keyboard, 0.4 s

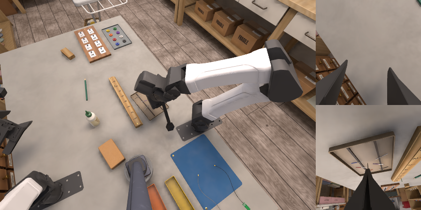R -14 580 341, -32 80 50, -84 1 -55, 0. L -489 499 235, -17 84 52, 86 38 -33, 75. Camera 628, 0 87 50, 100 0 0

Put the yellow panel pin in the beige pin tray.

R> w2 e2 j1 x1
